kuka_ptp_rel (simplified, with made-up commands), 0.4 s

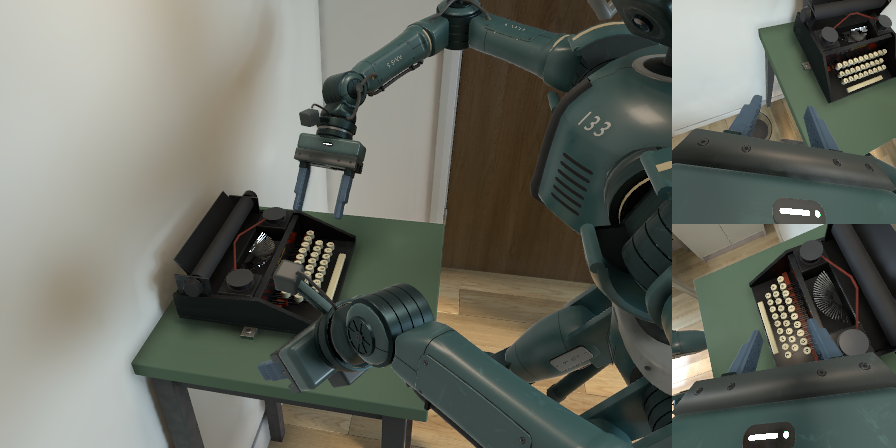R joints 98 42 -105 99 -62 43 -38, 494 -51 927, 10 65 -75, 99 -15 1, 63. L joints 111 88 -116 129 -103 42 14, 444 282 944, 60 -36 -71, -52 -85 -1, 60. Torso joints 338. Base. Camera 282 700 1444, 19 -79 -58, -98 -22 -3

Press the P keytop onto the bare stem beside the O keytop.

R: PTP_REL {A1 2.37, A2 -0.62, A3 -1.33, A4 2.56, A5 -2.67, A6 -1.30, A7 6.33}
R: GRIP(81.0)
L: PTP_REL {A1 -0.02, A2 0.06, A3 -0.01, A4 0.00, A5 0.02, A6 -0.03, A7 -0.07}
